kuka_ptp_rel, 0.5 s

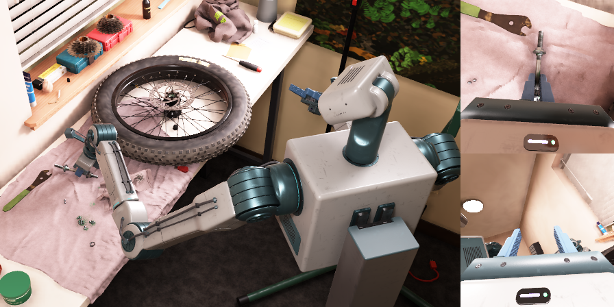R joints 22 3 86 131 -82 135, 582 -99 267, -6 78 62, 86 36 -37, 60. L joints 26 35 79 12 -87 -133, 639 602 19, 26 38 -89, 82 -57 0, 8. Torso joints 917. Camera -786 614 1435, 68 -25 -69, -29 -96 5

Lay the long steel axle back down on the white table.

R: PTP_REL {A1 -0.03, A2 0.19, A3 0.01, A4 0.20, A5 -0.02, A6 0.00}
L: PTP_REL {A1 -0.06, A2 0.00, A3 0.15, A4 -0.01, A5 -0.14, A6 0.05}
L: GRIP(34.1)
